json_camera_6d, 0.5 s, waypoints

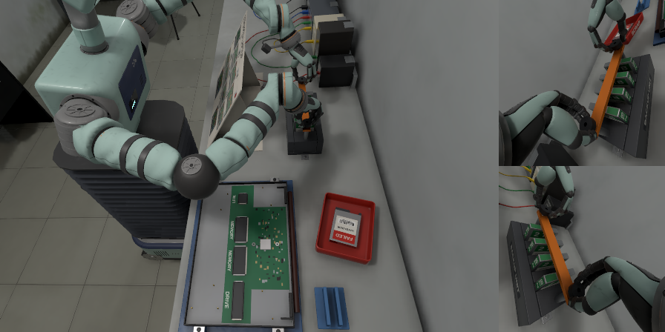R 169 -128 846, 9 57 81, 88 -42 20, 20, tips 11 22 104, 20 55 105, 5 55 105. L 176 -289 958, 9 57 82, -84 -40 37, 20, tips 14 -22 104, 20 -54 106, 6 -55 105. Base. Camera 743, -9 -58 -81
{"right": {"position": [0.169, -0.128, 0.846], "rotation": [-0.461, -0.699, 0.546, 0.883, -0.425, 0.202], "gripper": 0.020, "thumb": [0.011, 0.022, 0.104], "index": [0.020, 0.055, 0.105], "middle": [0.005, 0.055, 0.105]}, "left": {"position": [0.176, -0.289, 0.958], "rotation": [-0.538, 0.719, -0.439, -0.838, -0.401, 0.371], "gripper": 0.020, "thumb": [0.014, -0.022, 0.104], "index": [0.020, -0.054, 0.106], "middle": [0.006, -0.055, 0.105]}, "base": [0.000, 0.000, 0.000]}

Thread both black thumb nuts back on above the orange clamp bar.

{"right": {"position": [0.169, -0.127, 0.846], "rotation": [-0.320, -0.757, 0.570, 0.942, -0.318, 0.107], "gripper": 0.006, "thumb": [0.014, 0.033, 0.102], "index": [0.019, 0.048, 0.103], "middle": [0.005, 0.050, 0.103]}, "left": {"position": [0.177, -0.290, 0.958], "rotation": [-0.661, 0.646, -0.382, -0.744, -0.500, 0.443], "gripper": 0.006, "thumb": [0.014, -0.032, 0.102], "index": [0.019, -0.047, 0.104], "middle": [0.006, -0.050, 0.103]}, "base": [0.000, 0.000, 0.000]}
